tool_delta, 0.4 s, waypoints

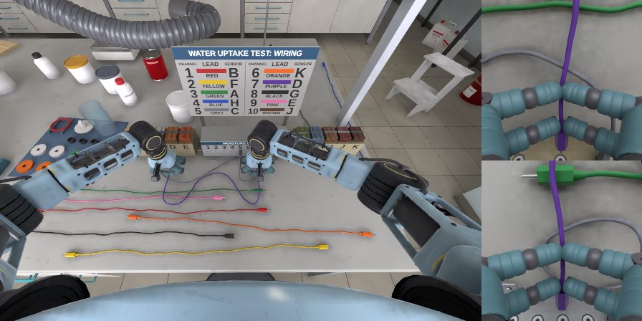R 61 619 366, 0 100 9, -100 0 0, 0, tips 19 -6 109, 19 7 109, -19 9 109, -19 -9 109. L -260 620 366, 0 100 9, -100 0 0, 0, tips 19 6 109, 19 -7 109, -19 -9 109, -19 9 109. Base. Head 0 56. Camera 643, 0 83 55, 100 0 0

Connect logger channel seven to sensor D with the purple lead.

R489500499t500502499i500497498m500496497r500504497 L488499500500500501501t500497498i500504497m500504497r500495497 B500500500 E501499
